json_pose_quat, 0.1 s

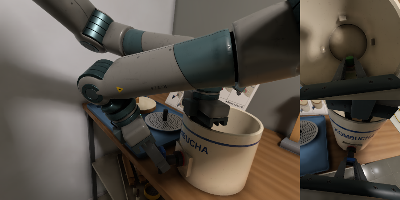R 452 71 52, 50 -23 -83, -42 -91 0, 26. L 538 32 64, 0 0 -100, -42 -91 0, 29. Base. Camera 174 -165 355, 64 68 -35, 74 -67 6
{"right": {"position": [0.452, 0.071, 0.052], "rotation": [0.062, 0.935, -0.204, 0.282], "gripper": 0.026}, "left": {"position": [0.538, 0.032, 0.064], "rotation": [0.000, 0.976, -0.216, -0.001], "gripper": 0.029}, "base": [0.000, 0.000, 0.000]}

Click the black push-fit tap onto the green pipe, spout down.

{"right": {"position": [0.462, 0.067, 0.052], "gripper": 0.016}, "left": {"position": [0.530, 0.036, 0.064], "gripper": 0.000}}
